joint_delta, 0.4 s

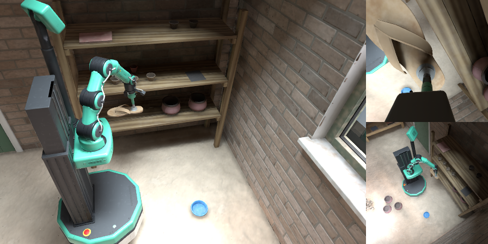R joints -56 25 7 106 1 35 -96, 311 377 704, 6 11 -99, 48 87 13, 0. Torso joints 484. Camera 227 -1022 1847, 23 71 -67, 96 -26 5

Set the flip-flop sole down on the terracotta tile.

R501503502502503491496500 T543
